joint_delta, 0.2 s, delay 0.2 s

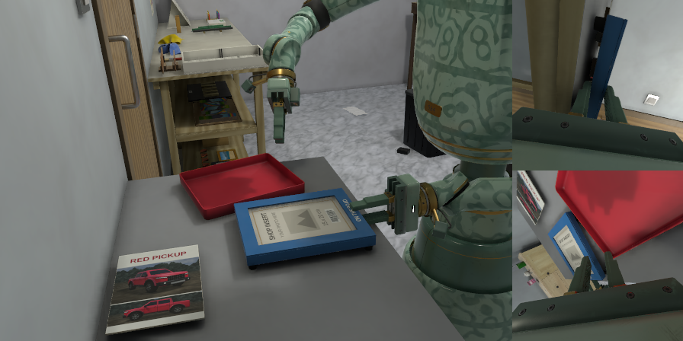R joints 62 49 -79 108 -121 53 63, 465 -110 123, 23 57 -79, -30 -73 -62, 24. L joints 0 26 -62 95 -72 -71 41, 372 115 28, 100 -6 -6, 6 0 100, 23. Torso joints 360. Base. Camera 716 830 506, -18 -88 -43, -97 23 -6

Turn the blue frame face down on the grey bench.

R499501500501499499501500 L501496494483457472521477 B500500500
